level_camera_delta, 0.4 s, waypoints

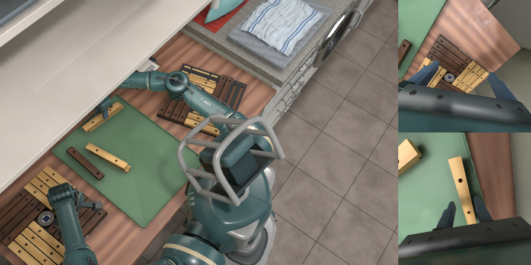R -294 1486 965, 0 100 0, -70 0 72, 42. L -299 1342 462, 0 100 -1, -19 -1 -98, 110. Base. Camera 2399, 5 86 51, 100 -6 0

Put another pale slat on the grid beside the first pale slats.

R498500501500499501500 L500500500 B500500500
